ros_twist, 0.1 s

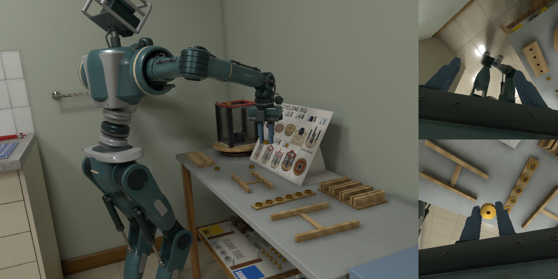R 254 -554 944, 0 0 -100, 22 -98 0, 25. L 360 266 1133, 0 0 -100, 30 -95 0, 91. Base. Camera -735 -1299 1251, 67 71 -23, 71 -70 -8

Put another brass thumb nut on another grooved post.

right_twist: {linear: {x: 0.000, y: 0.000, z: 0.000}, angular: {x: 0.00, y: 0.00, z: 0.00}}
right_gripper: {position: 0.000}
left_twist: {linear: {x: 0.000, y: 0.000, z: 0.000}, angular: {x: 0.00, y: 0.00, z: 0.00}}
left_gripper: {position: 0.091}
cmd_vel: {linear: {x: 0.072, y: 0.102}, angular: {z: -0.13}}
